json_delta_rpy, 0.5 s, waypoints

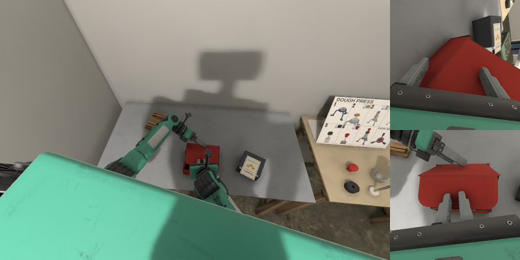R 431 85 199, 66 26 -71, 36 -93 0, 15. L 581 133 101, 0 -77 -64, -49 -56 67, 95. Base. Camera 125 23 916, 54 16 -83, 29 -96 0

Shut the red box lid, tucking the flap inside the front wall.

{"right": {"position": {"x": 11.7, "y": 9.2, "z": -55.6}, "rotation": {"roll": 2.8, "pitch": -6.9, "yaw": -0.2}}, "left": {"position": {"x": -1.6, "y": -0.2, "z": 0.4}, "rotation": {"roll": 0.1, "pitch": -0.1, "yaw": 0.0}}}
